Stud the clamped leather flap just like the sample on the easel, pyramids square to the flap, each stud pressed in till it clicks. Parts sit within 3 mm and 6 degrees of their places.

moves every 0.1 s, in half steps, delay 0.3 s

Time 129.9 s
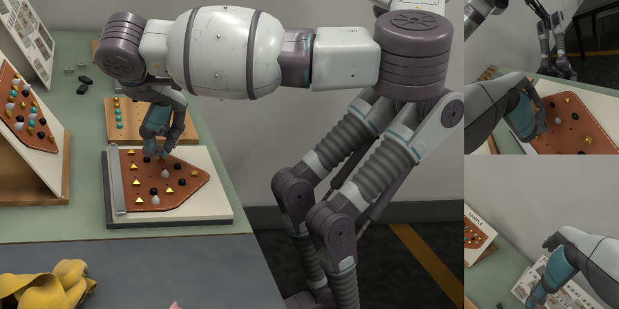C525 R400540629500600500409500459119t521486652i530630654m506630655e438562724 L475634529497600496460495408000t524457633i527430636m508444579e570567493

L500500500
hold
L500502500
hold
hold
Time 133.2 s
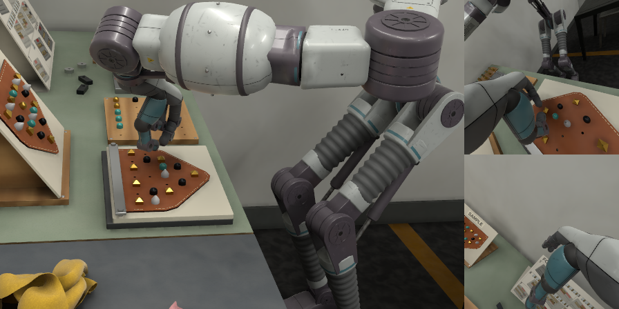C525 R400540629500600500409500459119t521486652i530630654m506630655e438562724 L471632536497600495460495408007t524462633i527425635m508446584e565568494

L447500600500500500500m500500502e429508535
L449500599e424512540
L449504598m500500501e429512541
L455514583e439514540
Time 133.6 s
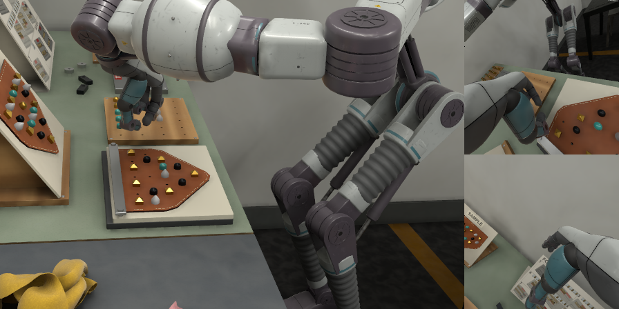C525 R399541629500600500409500459119t521486652i530630654m506630655e438562724 L462631554498600495460495408008t524462633i526422635m508446591e551569500

L464524566e452514534
L479528540
L491526519
L499518503
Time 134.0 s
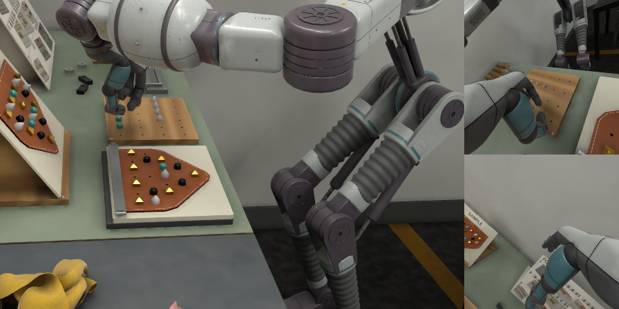C525 R400541629500600500409500459119t521486652i530630654m506630655e438562724 L450632575498600495460494409008t524462633i526422635m508446593e536571508

hold
L499504498
L500502500
hold
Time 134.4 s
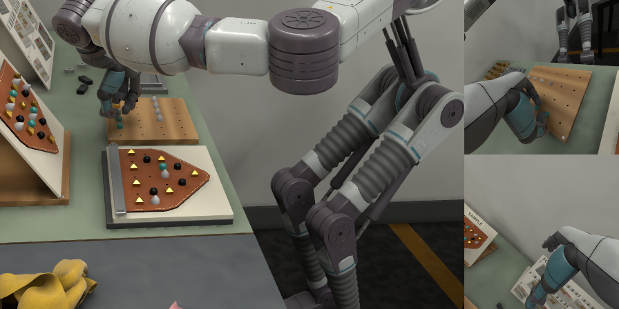C525 R400541629500600500409500459119t521486652i530630654m506630655e438562724 L448637581498600495460495408008t524462633i526422635m508446593e532574511

hold
hold
L499512498
L499522498
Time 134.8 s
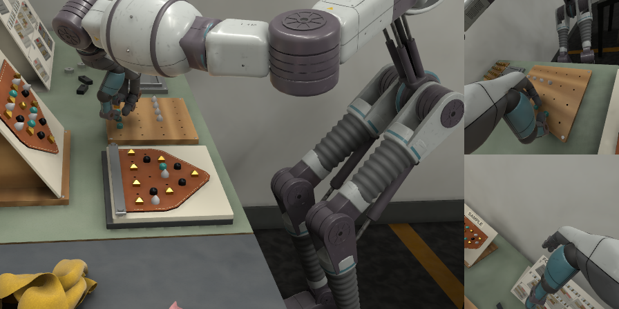C525 R400541629500600500409500459119t521486652i530630654m506630655e438562724 L448638580498600495460495408008t524462633i526422635m508446593e532574511

L500526500
L500520500t500498500i500502500
L500514500t500495500i500505500
L500510500
Lt500496500i501505500
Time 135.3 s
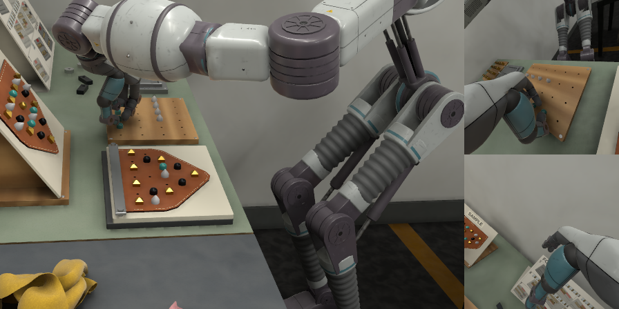C525 R400541629500600500409500459119t521486652i530630654m506630655e438562724 L447641580498600495460495408008t524462633i526422635m508446593e532576512

Lt500502500i501505500
Li500505500
Li500505500
Lt500497499i500501499m500500499
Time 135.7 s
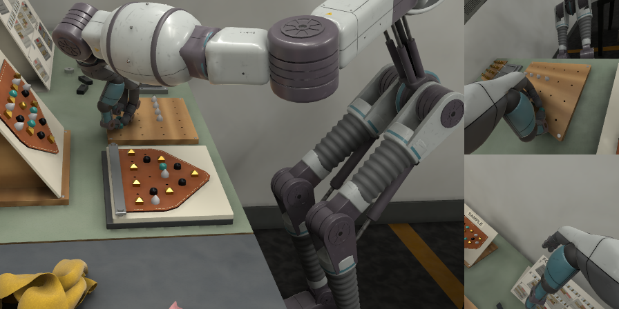C525 R400540629500600500409500459119t521486652i530630654m506630655e438562724 L447643580498600495460495408001t524458633i527427635m508446593e533577512

Lt500495498i500501498m500500497
Lt501493498i501502498m500501496
Lt501495499m500500496
L500500500t501495499i501504499m500500496
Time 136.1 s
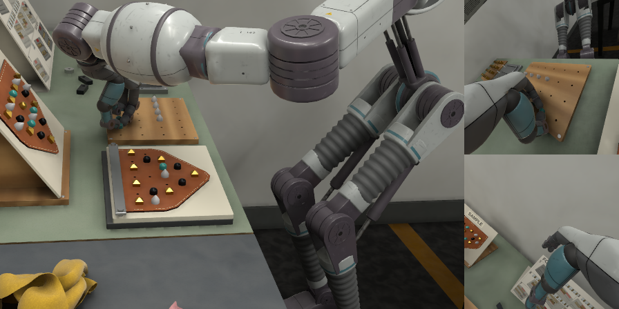C525 R400541629500600500409500459119t521486652i530630654m506630655e438562724 L447643580498600495460495408001t524459633i527431636m508446593e532577512

L500490500t501495498m500500497
L501476497t501494498i501505498m500500496
L506456479t501493497i501506497e510470484
L512444457i501507497m500500497
